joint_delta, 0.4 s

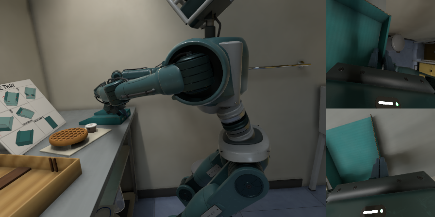R joints 80 34 -80 62 75 -74 19, 648 -258 845, 28 4 -96, 16 -99 0, 1. L joints 77 -12 -84 34 111 -68 -38, 519 -181 827, -19 -58 -79, -93 -14 33, 15. Torso joints 319. Base. Camera -39 760 1147, 31 -91 -26, -95 -31 -6

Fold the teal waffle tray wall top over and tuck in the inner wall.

R500498500495501499497499 L487484503461500496475496 B500500500
